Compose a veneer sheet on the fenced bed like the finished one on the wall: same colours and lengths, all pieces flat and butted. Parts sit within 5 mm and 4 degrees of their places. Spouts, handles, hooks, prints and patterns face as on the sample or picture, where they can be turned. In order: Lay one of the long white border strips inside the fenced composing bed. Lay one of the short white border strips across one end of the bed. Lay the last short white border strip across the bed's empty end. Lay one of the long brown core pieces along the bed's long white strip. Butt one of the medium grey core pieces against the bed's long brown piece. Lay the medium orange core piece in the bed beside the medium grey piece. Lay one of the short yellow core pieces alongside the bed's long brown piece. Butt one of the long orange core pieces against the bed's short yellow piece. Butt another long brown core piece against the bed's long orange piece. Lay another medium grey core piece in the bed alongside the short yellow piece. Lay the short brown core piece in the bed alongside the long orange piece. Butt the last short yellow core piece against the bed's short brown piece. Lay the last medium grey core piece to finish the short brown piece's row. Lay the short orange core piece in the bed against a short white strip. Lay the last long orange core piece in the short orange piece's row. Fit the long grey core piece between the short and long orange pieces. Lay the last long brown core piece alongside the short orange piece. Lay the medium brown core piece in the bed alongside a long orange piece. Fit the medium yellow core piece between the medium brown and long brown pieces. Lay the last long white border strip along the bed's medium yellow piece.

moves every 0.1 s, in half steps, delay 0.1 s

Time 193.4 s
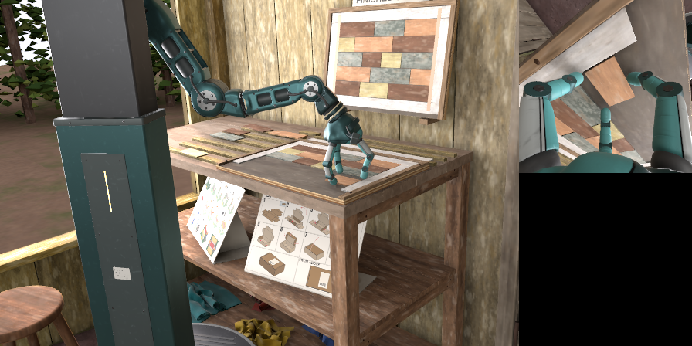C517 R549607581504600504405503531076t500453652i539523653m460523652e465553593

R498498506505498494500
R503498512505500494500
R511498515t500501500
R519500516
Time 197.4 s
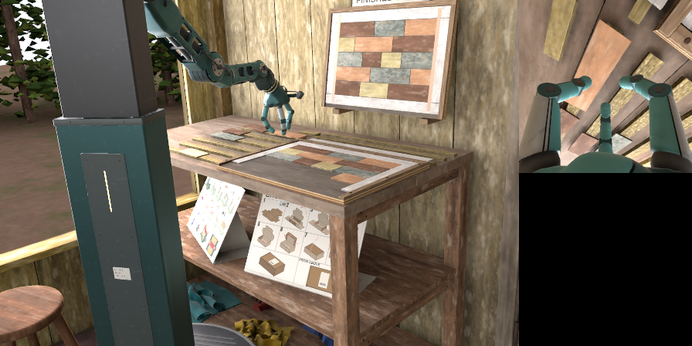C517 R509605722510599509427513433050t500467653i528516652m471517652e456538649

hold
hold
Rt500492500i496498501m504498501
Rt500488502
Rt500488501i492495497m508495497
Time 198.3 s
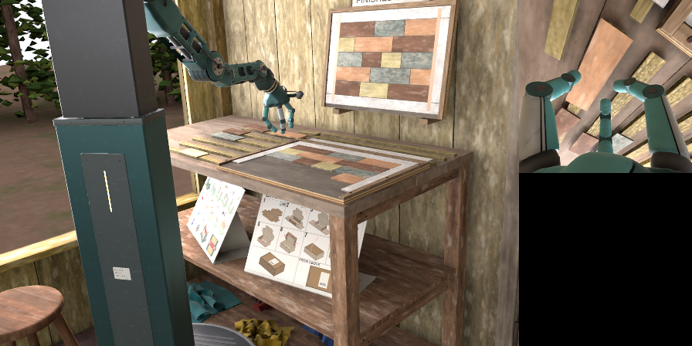C517 R509605722510599509426513434047t500447654i518511650m482511650e456537650

Rt500488499i492496496m508496496
Rt500488499i493496497m507496497
Rt500491499i494497498m506497498
Rt500494499i494497498m506497498
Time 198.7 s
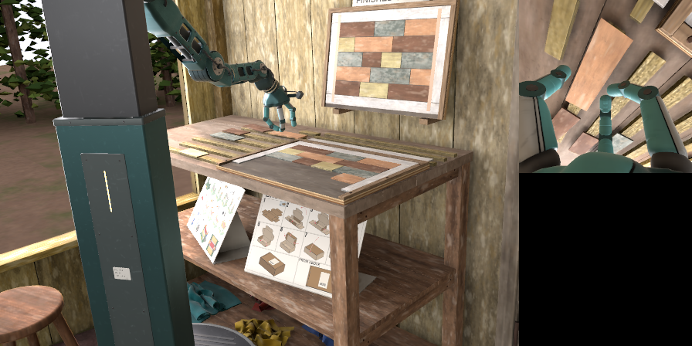C517 R509605722510599509426513434043t500432653i509505646m491505646e456537650

Ri494497497m506497497
Rt500497500i497499499m502499499
R500510500t500498500i497498498m503498498
R500520498
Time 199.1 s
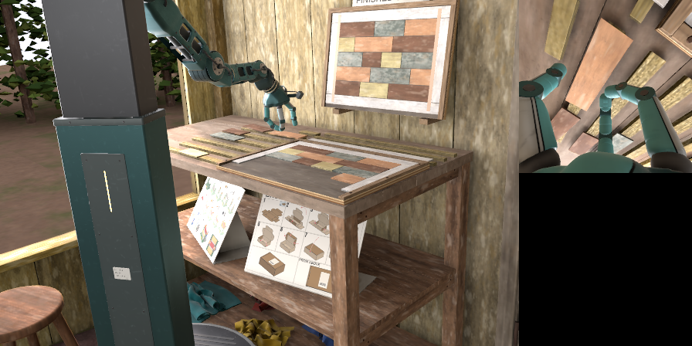C517 R509605722510599509427513434043t500427653i507504645m493504645e456537650

R500526498500500498500
R500524500e505484510
R500522502e507482511
R500516500e507486509
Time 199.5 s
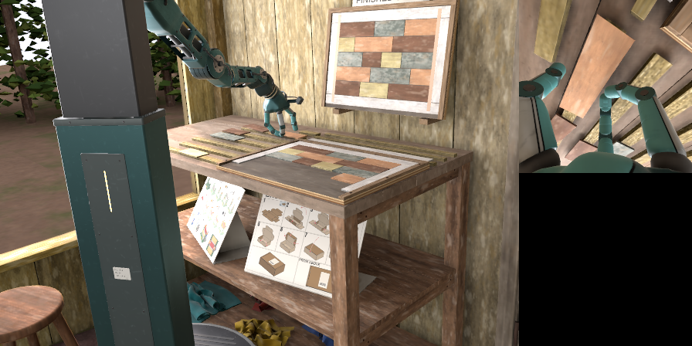C517 R509610722511599509427514433043t500427653i506504645m493504645e457536651

R498512498e502496504
Re502498502
R500500500
hold
Rt500506501
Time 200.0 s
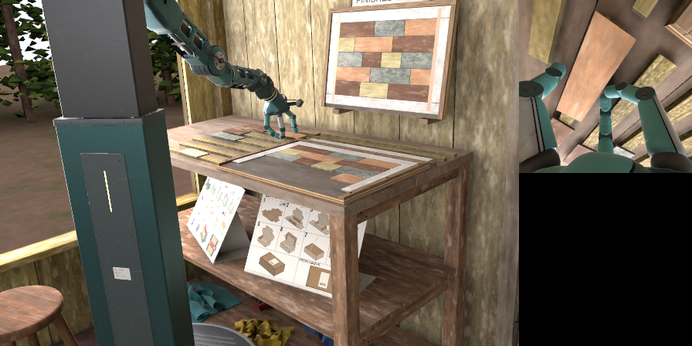C517 R509612722511599509427514433043t500427653i506504645m493504645e458534652

hold
hold
Rt500506501
Rt500506501
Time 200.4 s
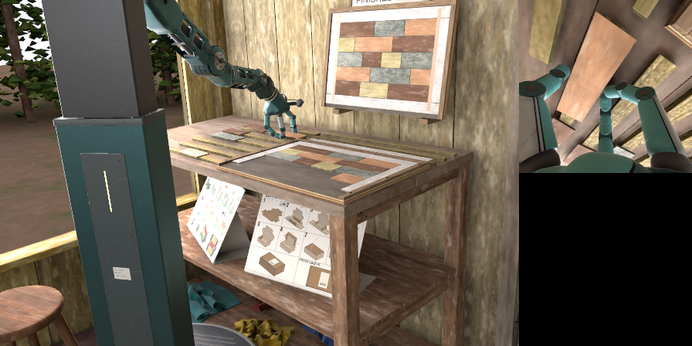C517 R509612722511599509427514434039t500433654i506504645m493504645e458534652

hold
Rt500506500
Rt500506500
Rt500506500
Rt500506500
Rt500506500
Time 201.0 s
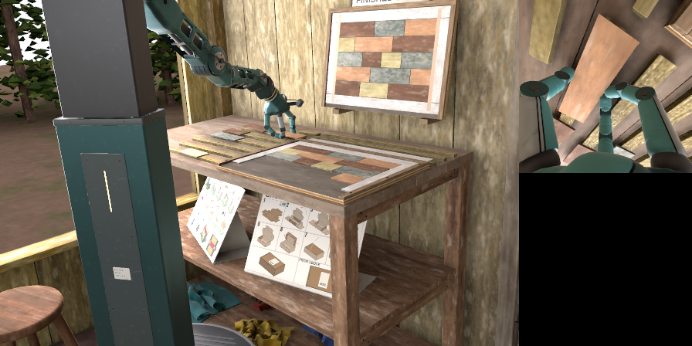C517 R509612722511599509427514434034t500440654i507504645m493504645e458534652

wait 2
R500488500t500504500i498499498
R500476496
R500468478500504502500i498499499
R500464456500512502500
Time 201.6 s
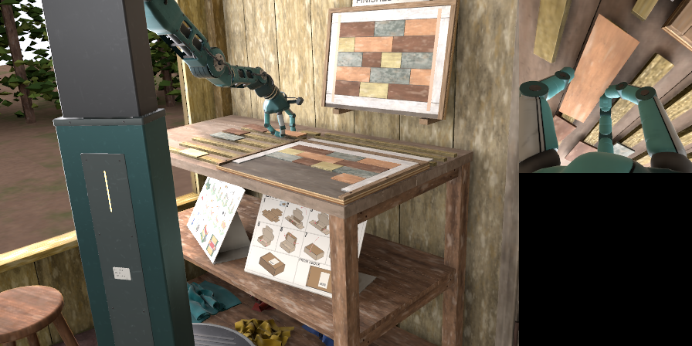C517 R509609721511599509427514433034t500440654i507504645m493504645e457536650

R507468433504534506500
R515474418507558509500
R519478414511576513500
R519480416513586513500
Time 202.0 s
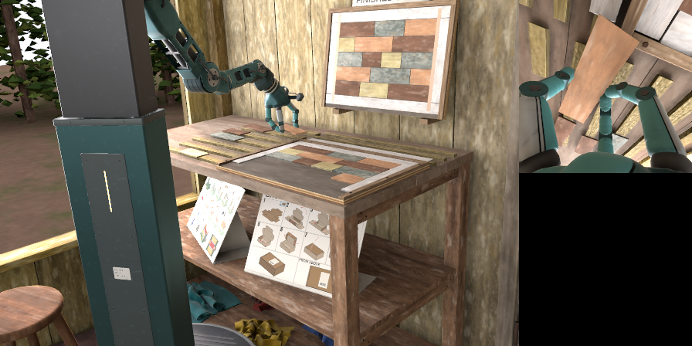C517 R511603708509599510413512453034t500440654i507504645m493504645e453545640

R516482422513588513500
R508480429515588513500
R503478434517588513500
R499478438519588512500
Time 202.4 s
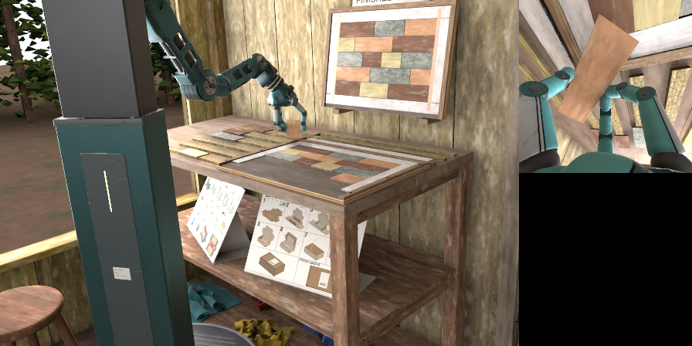C517 R513599692507598516401504514034t500440654i507504645m493504645e452549633

R493482442521588512500
R492482447521588512500
R490482455523586510500
R495480464527584508500
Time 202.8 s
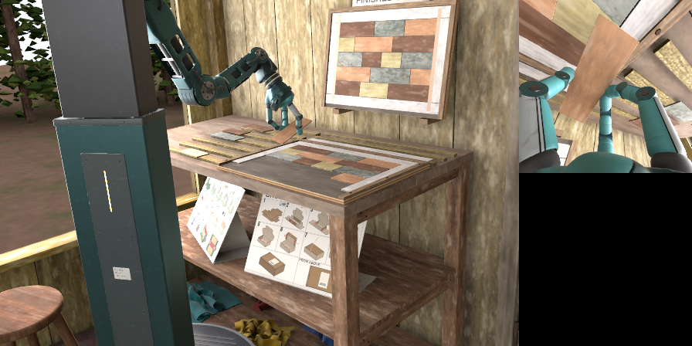C517 R512594678513595527436487575034t500440654i507504645m493504645e451552627

R510476479536580501500
R526472494544574494500
R528476502550570494500
R522482502554570498500
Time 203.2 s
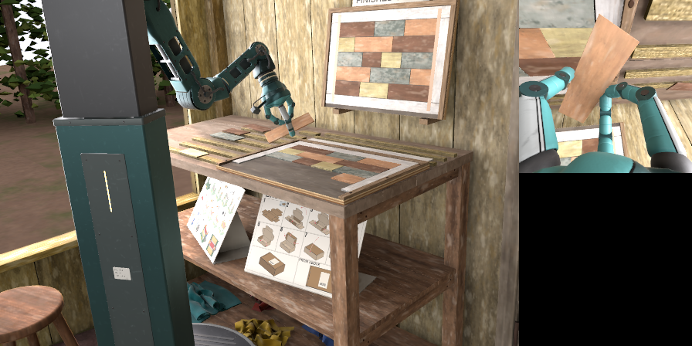C517 R514589675529587539479466592034t500440654i507504645m493504645e450554624

R510492497553572508500
R499500492551572516500
R491506489550570522500
R485506485548570528500
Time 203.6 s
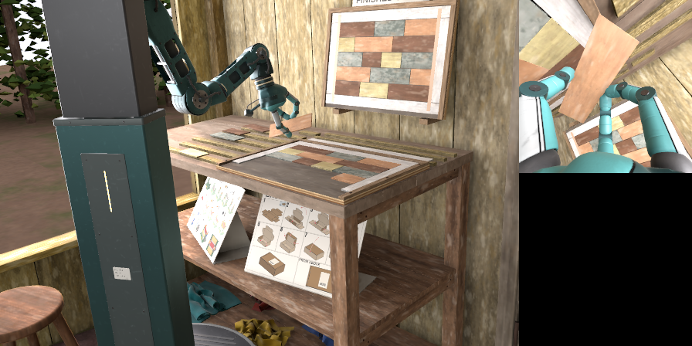C517 R518587675550572548526434571034t500440654i507504645m493504645e447556618

R479500484547570532500
R477492484545570534500
R472488480541570539500
R466488475536570543500
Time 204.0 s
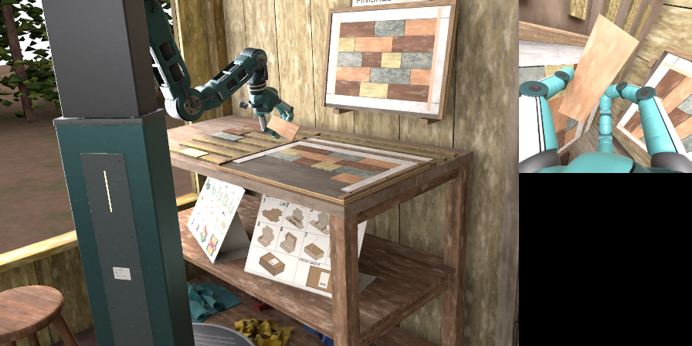C517 R514587672558568544567429522034t500440654i507504645m493504645e443559612

R459496465530570546500
R452508458522570550500
R446520448512570553500
R441530441506570554500
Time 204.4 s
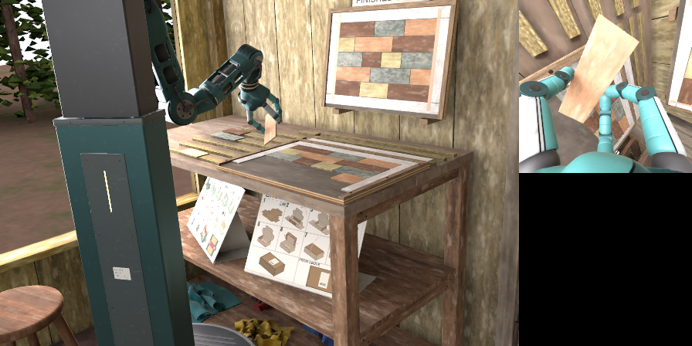C517 R505586664553579531584456468034t500440654i507504645m493504645e439560608

R445534442502574550500
R456532449504576544500
R475526464509580533500
R494524476514584525500
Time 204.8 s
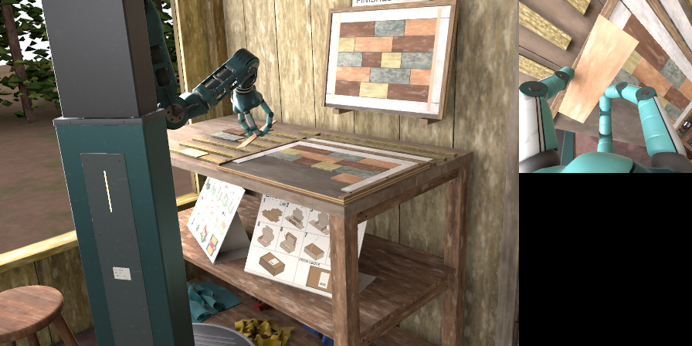C517 R493593652533594510565486426034t500440654i507504645m493504645e433562603

R505522482516586521500
R508522479518586519500
R510520475518586519500
R510520469517586517500
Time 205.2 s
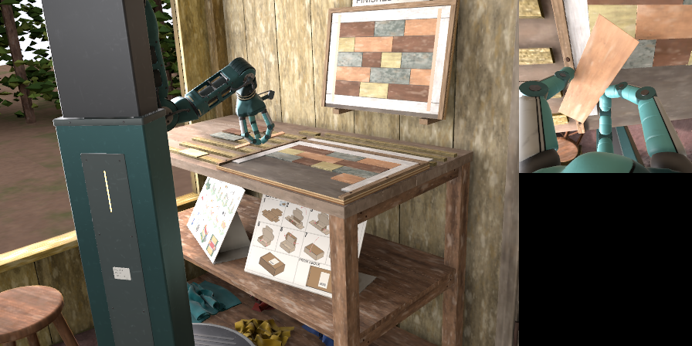C517 R493598647520598505510503401034t500440654i507504645m493504645e427562599

R511520463517588515500
R511518457517586513500
R506516451513572511500
R502516446511558507500
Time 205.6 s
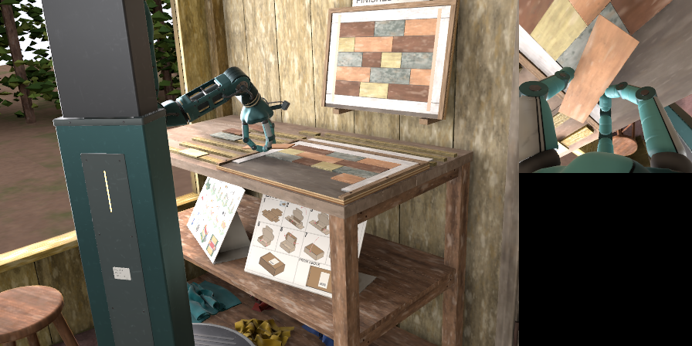C517 R495602640512599507448512415034t500440654i507504645m493504645e420562596

R498522446506534504500
R494524450
R493520468
R497514486
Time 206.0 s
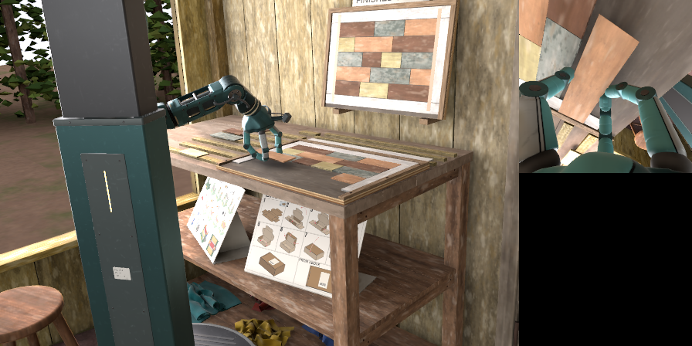C517 R495606628510599510427514434034t500440654i507504645m493504645e413561595

R500508498498500500500
R500504500
hold
hold
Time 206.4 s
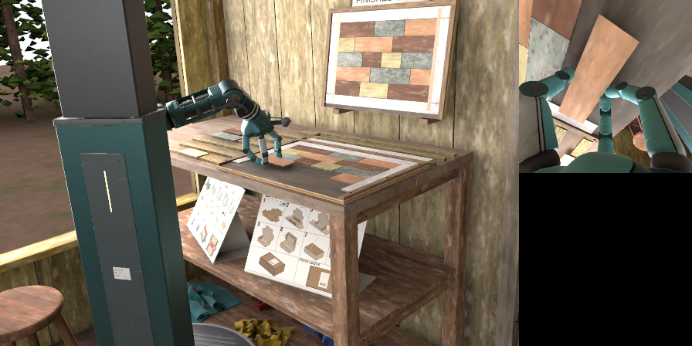C517 R495608627510599509427514434034t500440654i507504645m493504645e412561595

R502504500498500498500
R502506500
R500506500498500500500
R500502500
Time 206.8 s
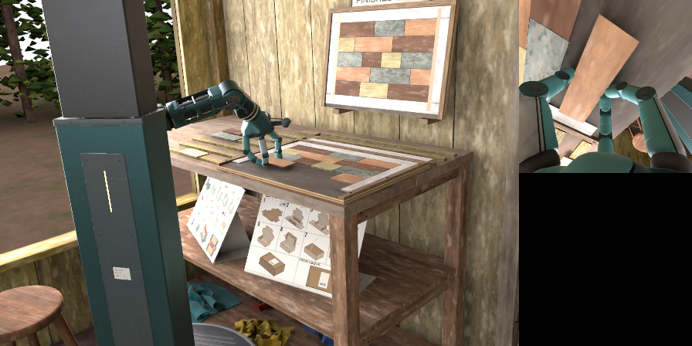C517 R495609627511599508427514433034t500440654i507504645m493504645e412561595

hold
hold
Rt500495499i499500500m501500500
hold
Rt500495499
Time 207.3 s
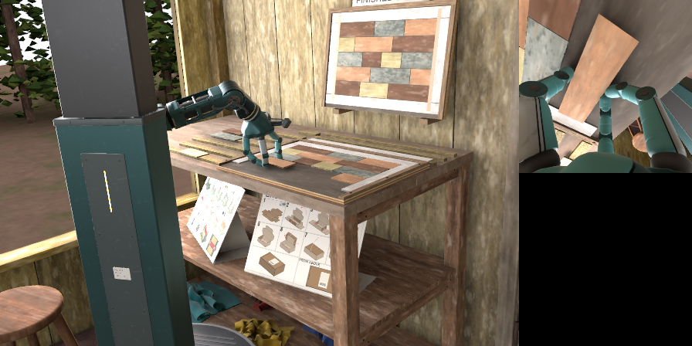C517 R495609627511599508427513433036t500438654i507504646m493504645e412561595

Rt500495499m500500499
Ri500500499
hold
Rt500499500
hold
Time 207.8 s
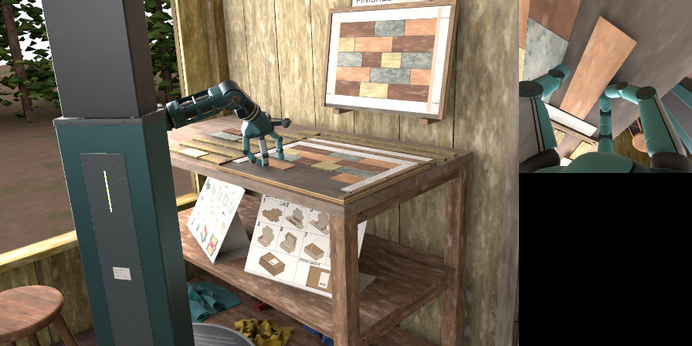C517 R495609627511599508427513433041t500432652i508504645m492504645e412561595

hold
R500500494507500493500t500502500
R499500490515500487500
R502500494515500487500
R506500504509500491500
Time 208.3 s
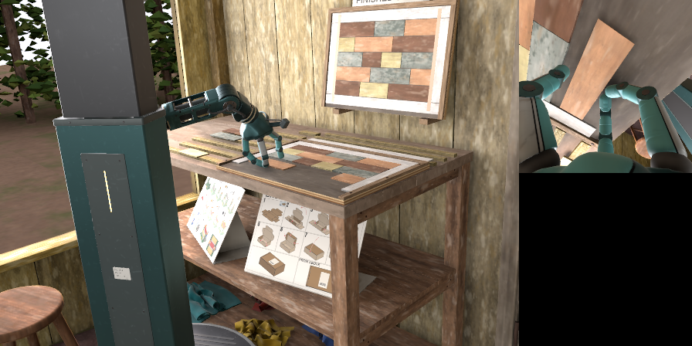C517 R495609626516598514428522434040t500433652i508504645m492504645e409561595

R513500513504500496500
R516500519
R516500519
R511500515
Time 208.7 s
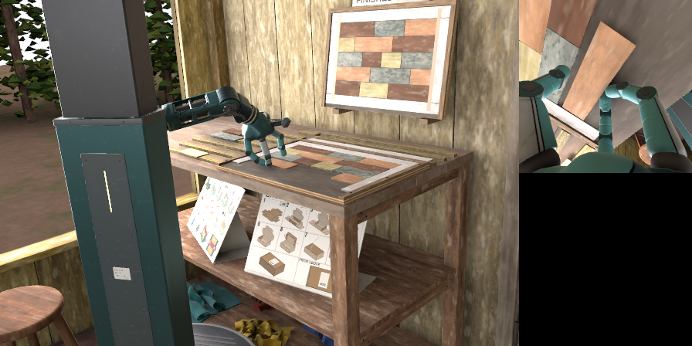C517 R498609628519597517428526435040t500433652i508504645m492504645e409561595

R507500509
hold
hold
hold
R496488502t500520500i532519507m468519507
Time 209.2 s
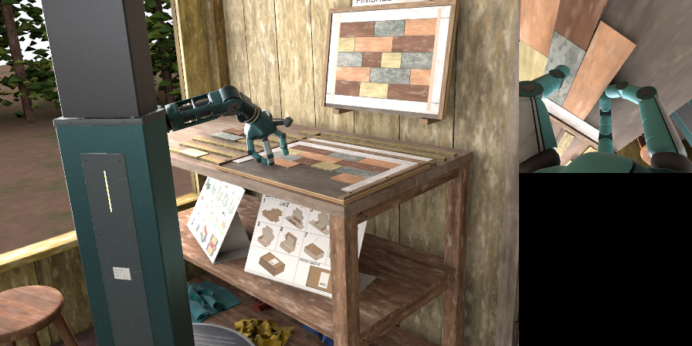C517 R499609630519597517428526435040t500433652i508504645m492504645e411561595

R491476507t500518500m468519508
R484466529500496500500i529517505m470517505
R478462554498492500500i514508501m486508501
R474472580496484502500t500501500
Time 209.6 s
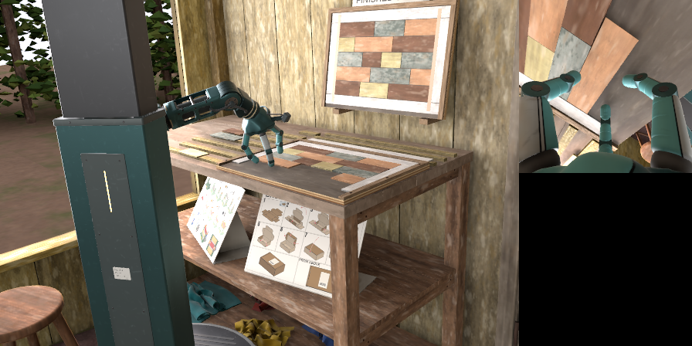C517 R497605633519597517429526434073t500450653i536521652m464521653e410561594

R470488597494474502500
R466500603492468503500
R465502607492468503500
R465502607492468505500
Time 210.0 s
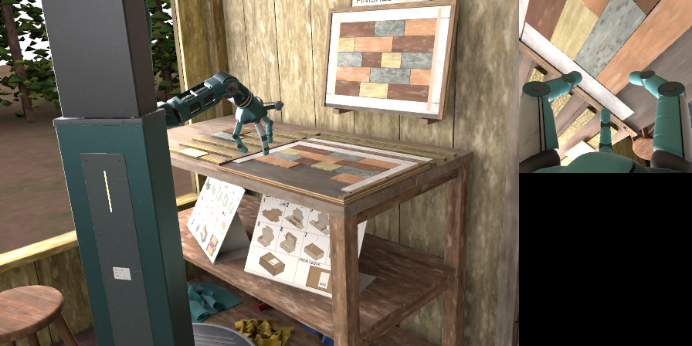C517 R491602652515598515441521422081t500451652i542524652m458524652e418562593

R465500607494466504500
R464500605494466504500
R464502605492468505500
R467502607492468503500
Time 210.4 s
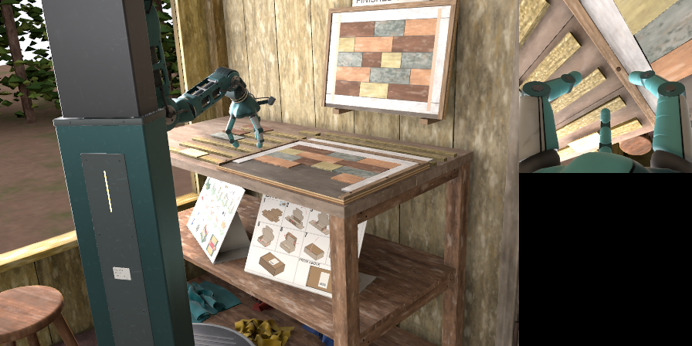C517 R483602674509599512461515409081t500451652i542524652m458524652e428562602

R465500607494466502500
R465500607494466504500
R465500607492466505500
R466500605492468503500
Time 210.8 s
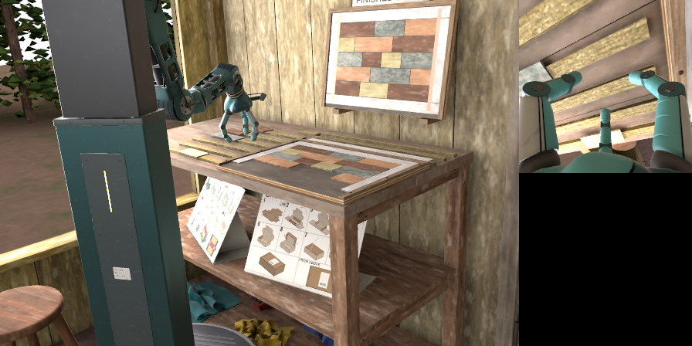C517 R475602697505600508484509402081t500451652i542524652m458524652e437559619

R464502605494468502500
R465502607494468504500
R466502605494470504500
R470504597496476502500
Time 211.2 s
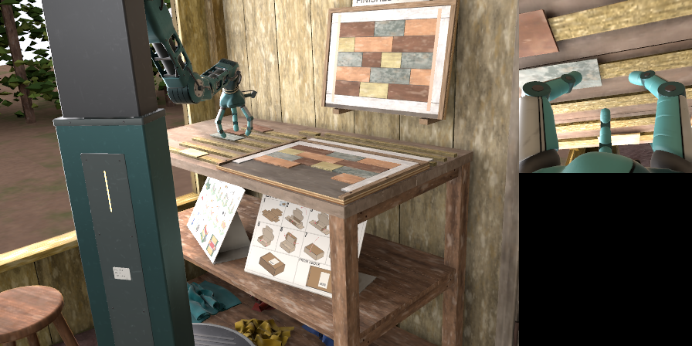C517 R467603719501600502507502400081t500451652i542524652m458524652e442549640

R472508581498486500500
R479506558500494500500
R487504533
R495502514
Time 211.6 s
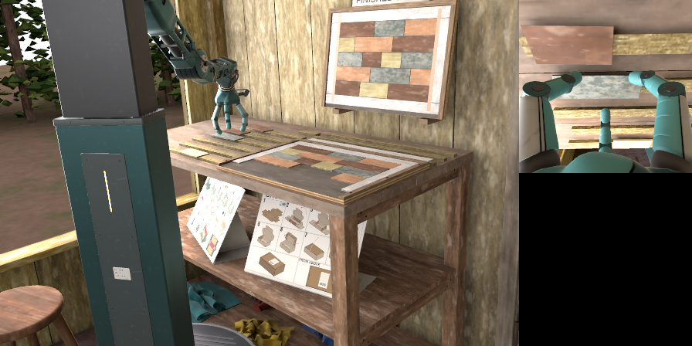C517 R461604737500600499520499402081t500451652i542524652m458524652e444534658

hold
hold
R500500500
R500498500e500510498
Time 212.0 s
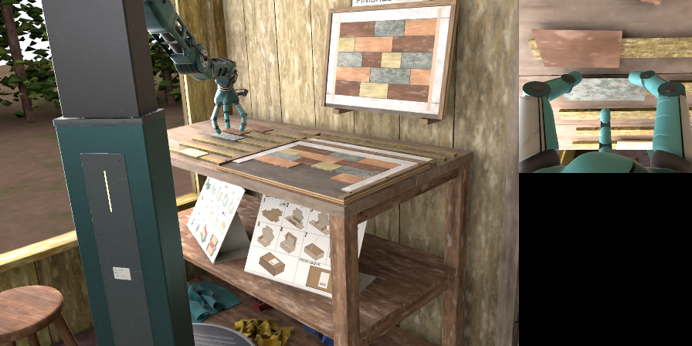C517 R460604738500600500520500402081t500451652i542524652m458524652e444532660

Re500520496
Re500530496
R502502500e500530496
Re500524498
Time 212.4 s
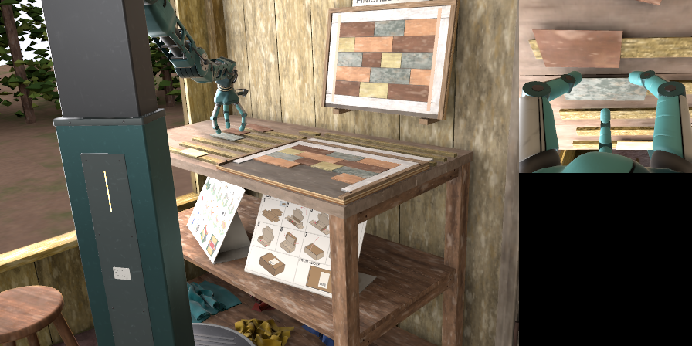C517 R460604738500600500520500402081t500451652i542524652m458524652e444536659

hold
hold
hold
R498514500
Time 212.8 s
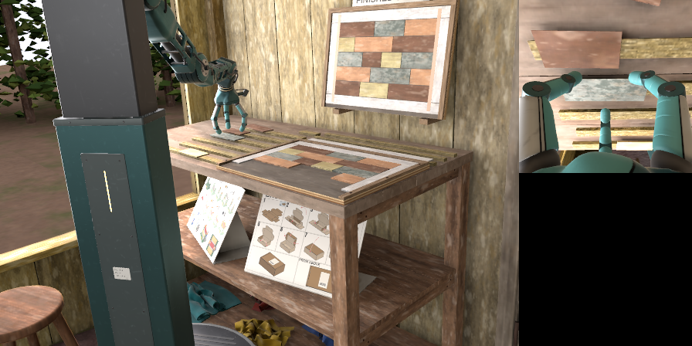C517 R461604738500600500519500402081t500451652i542524652m458524652e444539659

R498528500
R498530500
R500524500
R500514498
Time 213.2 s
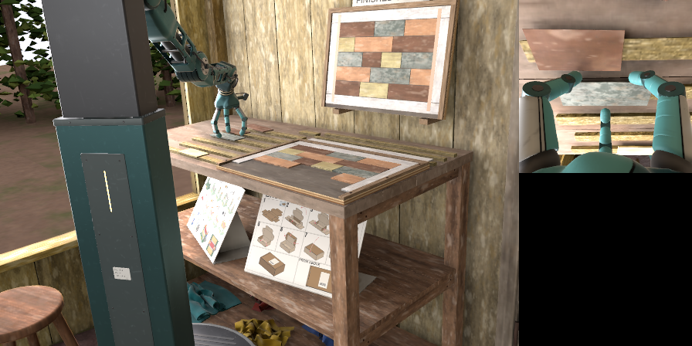C517 R460608738500600500519500402081t500451652i542524652m458524652e444538660

hold
R500500500
hold
hold
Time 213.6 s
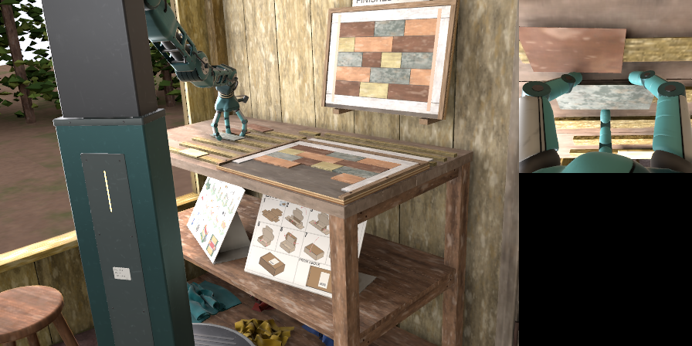C517 R460610738500600500519500402081t500451652i542524652m458524652e444537660

Rt500503500i498499500m502499500
Rt500508500i493496500m507496500
Rt500501500i499499500m501499500
Rt500504499i494497499m506497499
Rt500504499i495497499m505497499
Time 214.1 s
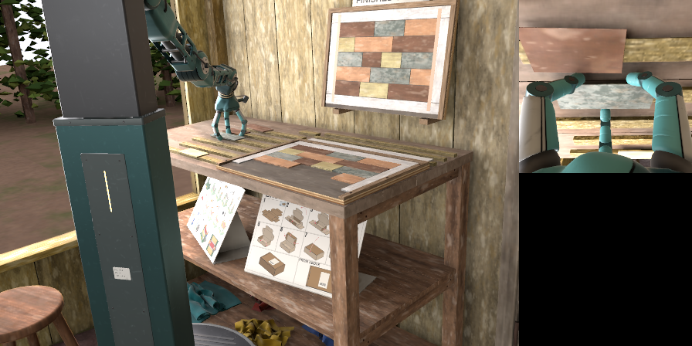C517 R460610738500600500520500402072t500456653i538522653m462522653e444537660

R500492500m506497499
R500482498
R505470490
R510466479
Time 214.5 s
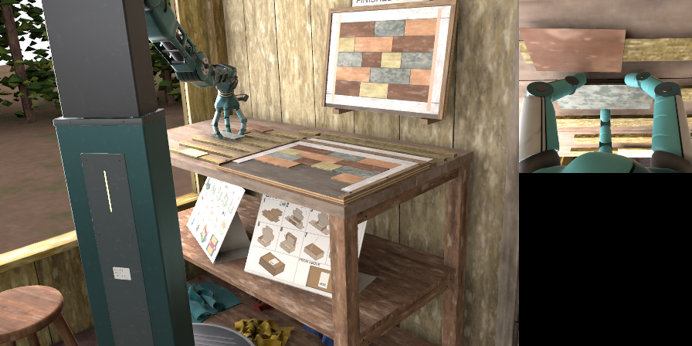C517 R460608738500600500519500402069t500458652i536521652m462522652e444538659

R514470475
R514478475
R509488483
hold
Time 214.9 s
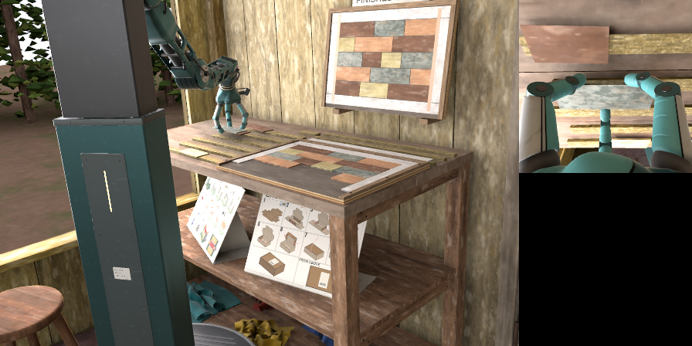C517 R463602734500600500520500402069t500458652i536521652m462522652e444543654

hold
hold
hold
hold
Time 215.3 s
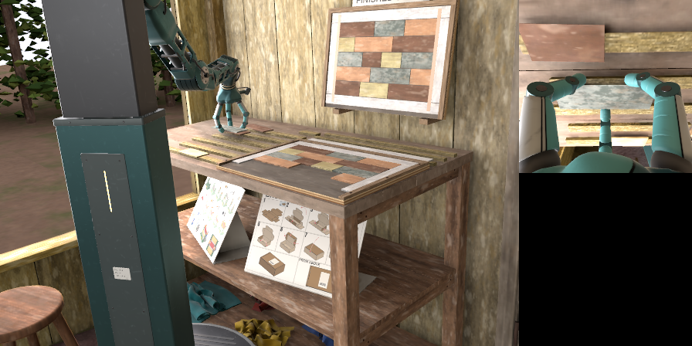C517 R463602733500600500519500402069t500458652i536521652m462522652e444544653

R500502500
Re502490502
Re502480502
Re502474502
R500498500e502476502
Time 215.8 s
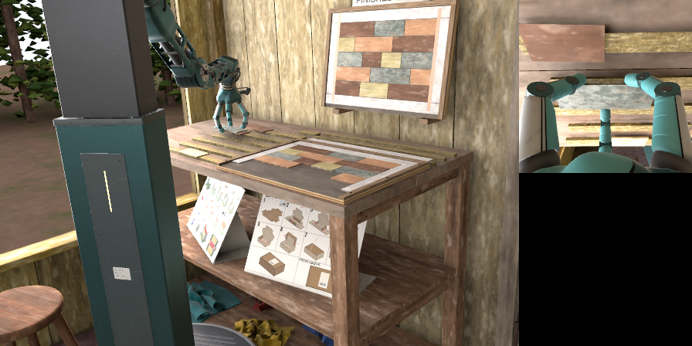C517 R463602733500600500519500402069t500458652i536521652m462522652e444542654

Re500486500
R500500500
hold
hold
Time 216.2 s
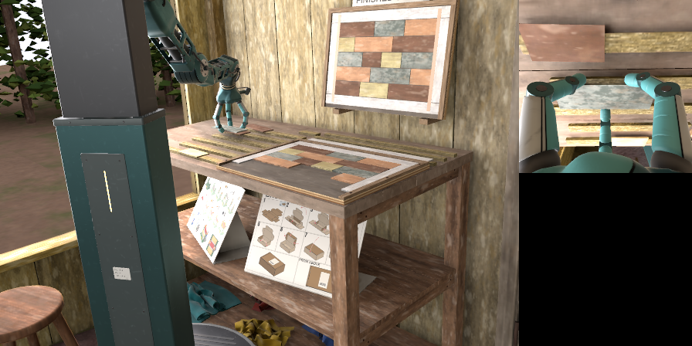C517 R463602733500600500519500402069t500458652i536521652m462522652e444538654

R502500496
R510500479
R521500456
R535498431
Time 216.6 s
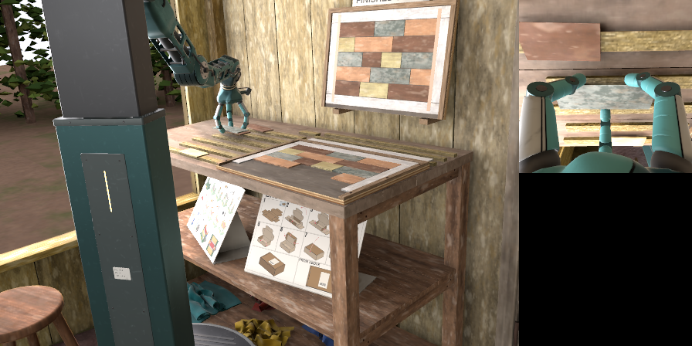C517 R464602730500600500520500402069t500458652i536521652m462522652e444540652

R545498412
R550500402
R550500400
R550500402
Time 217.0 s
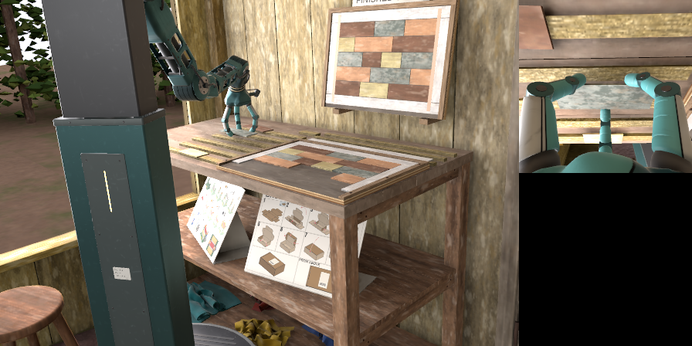C517 R474602712500600501519501402069t500458652i536521652m462522652e445549638

R550500402
R548500402
R548500404498498500500
R550500404
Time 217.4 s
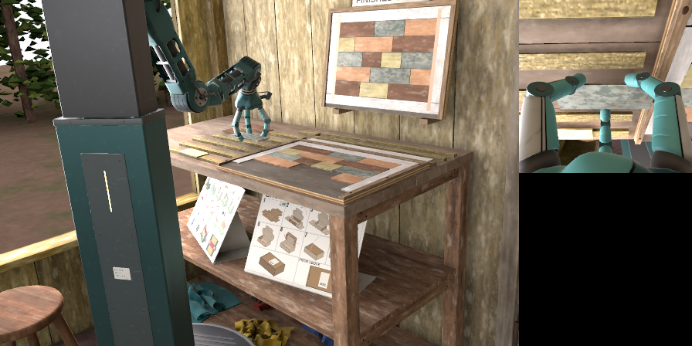C517 R485602691500600501520501402069t500458652i536521652m462522652e446555625

R550500404
R548500402
R548500402
R550500404
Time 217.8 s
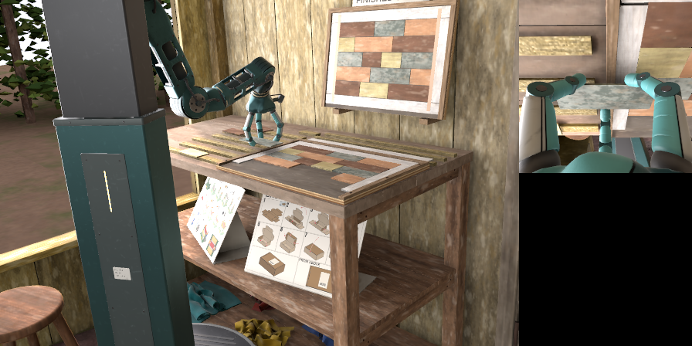C517 R495602670500600500520500402069t500458652i536521652m462522652e447558615

R550500404
R550500402
R548500402
R548498404
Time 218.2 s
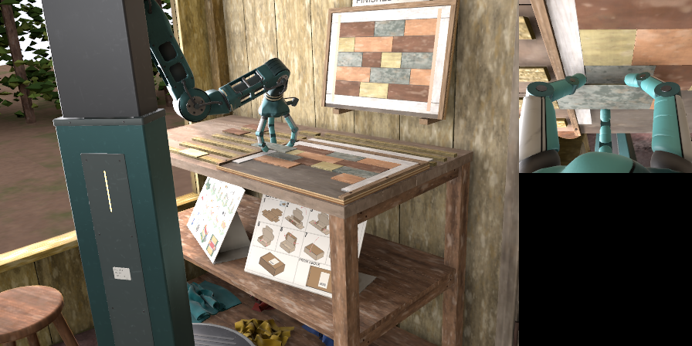C517 R506602649500600501520500402069t500458652i536521652m462522652e449558608

R550498402
R550500402498498500500
R550500404
R550500404
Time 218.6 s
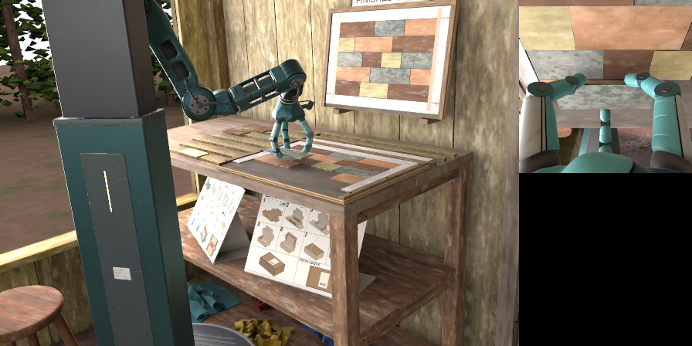C517 R517601628500600500521500402069t500458652i536521652m462522652e455557603

R547502406
R541510414
R536516429
R526522450
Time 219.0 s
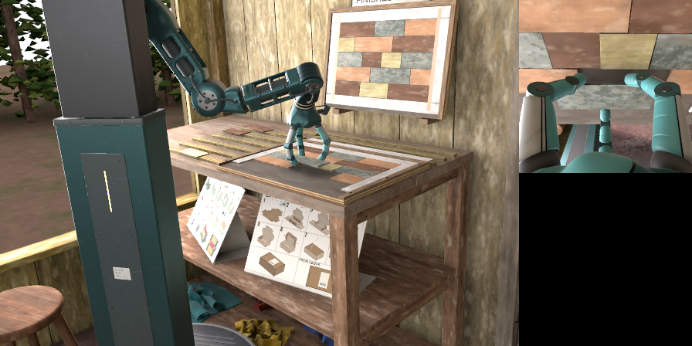C517 R526603609500600500521500402069t500458652i536521652m462522652e464553596

R516522471
R507518487
R502512496
hold
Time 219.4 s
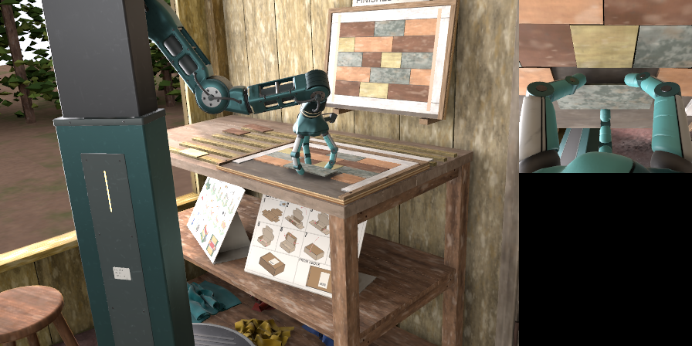C517 R529607604500600500521500402069t500458652i536521652m462522652e468551593

hold
R500500502
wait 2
R500500500
hold
Rt500501500i498499500m504498500
Rt500498500i501501500m501500500
